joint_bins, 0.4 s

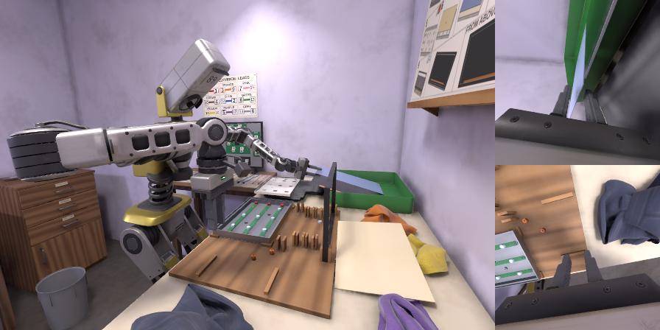R joints 117 82 -110 128 -82 93 -128, 324 -322 163, 0 0 -100, -11 -99 0, 25. L joints 71 79 -104 94 -26 -38 28, 550 520 91, 92 31 -25, -27 3 -96, 26. Torso joints 355. Base. Camera 550 -805 401, -28 94 -20, 96 28 -4

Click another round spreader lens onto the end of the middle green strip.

128 128 128 128 128 128 128 58 129 152 131 182 160 98 103 49 128 128 128 128
